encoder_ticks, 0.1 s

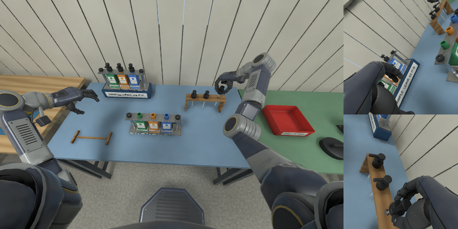R joints 6 64 24 46 13 -92 -66, 666 -251 174, 0 0 -100, 67 75 1, 24, tips 14 26 124, 25 65 125, 5 65 125, -10 41 57, -21 41 52. L joints 69 41 -25 92 71 -95 -58, 472 412 225, 34 -8 -94, -73 61 -31, 70, tips 15 -4 124, 24 -89 126, 6 -89 125, -10 -40 66, -21 -39 60. Torso joints 608. Base. Camera 109 5 661, 60 3 -80, 5 -100 0
2114,2773,2317,2573,2198,998,1302,24,14,26,124,25,65,125,5,65,125,-10,41,57,-21,41,52,2829,2511,1759,3092,2852,966,1392,70,15,-4,124,24,-89,126,6,-89,125,-10,-40,66,-21,-39,60,608,0,0,2048

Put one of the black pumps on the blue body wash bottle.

2117,2835,2306,2581,2192,937,1339,9,17,57,112,22,50,120,5,49,118,-10,42,57,-21,42,51,2829,2511,1759,3093,2852,965,1392,70,15,-4,124,24,-89,126,6,-90,125,-10,-40,66,-21,-39,59,608,0,0,2048
